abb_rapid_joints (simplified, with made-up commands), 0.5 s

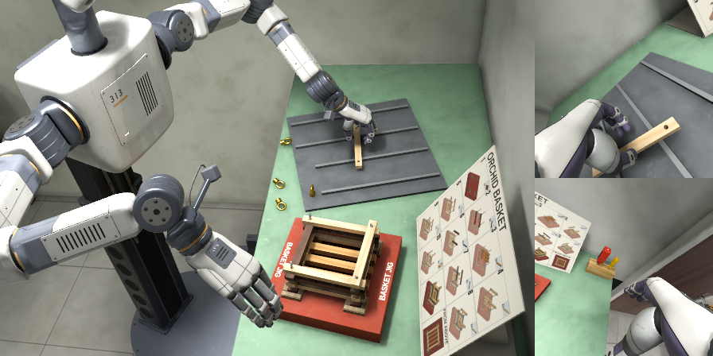R joints 106 61 -93 102 -105 72 -136, 599 -302 429, 0 0 -100, 100 0 0, 96, tips 15 -12 123, 21 106 124, 4 106 125, -13 107 122, -28 104 102. L joints 13 77 -50 100 23 -41 81, 452 501 59, 0 0 -100, -89 -46 0, 27, tips 15 -26 124, 24 -68 125, 6 -67 125, -10 -41 66, -21 -39 60. Torso joints 839. Base. Camera 968 -679 1198, -43 57 -70, 86 49 -12
T_ROB_R: MoveAbsJ [106.3,60.9,-93.2,102.0,-104.9,71.5,-136.1], v10, fine, tool0;
T_ROB_R: g_MoveTo 96.0;
T_ROB_R: Set_thumb [15.0,-12.0,123.1];
T_ROB_R: Set_index [21.1,105.6,124.2];
T_ROB_R: Set_middle [4.0,106.3,125.3];
T_ROB_R: Set_ring [-12.5,106.7,121.6];
T_ROB_R: Set_little [-28.1,104.4,102.2];
T_ROB_L: MoveAbsJ [12.9,77.4,-50.4,99.7,23.1,-40.8,81.4], v10, fine, tool0;
T_ROB_L: g_MoveTo 26.7;
T_ROB_L: Set_thumb [15.4,-25.8,124.1];
T_ROB_L: Set_index [24.0,-67.6,125.1];
T_ROB_L: Set_middle [6.3,-67.3,125.3];
T_ROB_L: Set_ring [-9.9,-40.6,66.4];
T_ROB_L: Set_little [-21.4,-38.7,59.7];
Set_torso [838.9];
Set_base [0.0,0.0,0.0];

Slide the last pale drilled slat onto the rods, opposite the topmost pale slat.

T_ROB_L: MoveAbsJ [11.2,75.1,-50.9,97.0,19.6,-37.6,81.9], v60, fine, tool0;
T_ROB_L: g_MoveTo 16.0;
T_ROB_L: Set_thumb [15.4,-31.5,124.1];
T_ROB_L: Set_index [24.0,-61.9,125.2];
T_ROB_L: Set_middle [6.3,-60.1,125.4];
T_ROB_L: Set_little [-20.7,-38.8,59.5];
Set_base [0.0,0.1,0.0];
